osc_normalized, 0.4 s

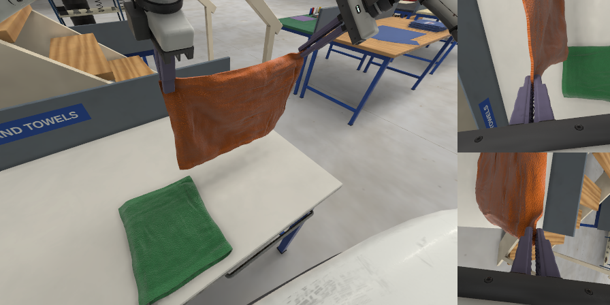R 613 -498 1177, 61 35 -71, 73 10 68, 7. L 552 -70 1179, 41 6 -91, -90 -14 -42, 3. Base. Head -24 46. Camera 144 -33 1365, 64 -29 -72, -41 -91 0

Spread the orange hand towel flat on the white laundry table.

[0.000, 0.000, 0.000, 0.000, 0.000, 0.000, 0.89, 0.000, 0.000, 0.000, 0.000, 0.000, 0.000, 1.00, 0.000, 0.000, 0.000, 0.000, 0.000]
